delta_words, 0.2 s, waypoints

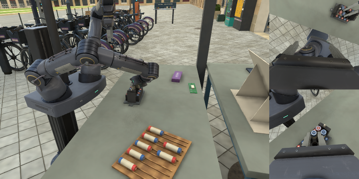R -18 448 953, -41 62 67, 85 0 53, 24. L -165 206 1158, 0 100 -1, 0 -1 -100, 110. Base. Camera 529, -2 45 89, 100 4 0

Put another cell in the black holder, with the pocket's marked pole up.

R right 1 up 25 near 12 tipnear 1 ccw 1 tipright 1 L right 0 B500500500
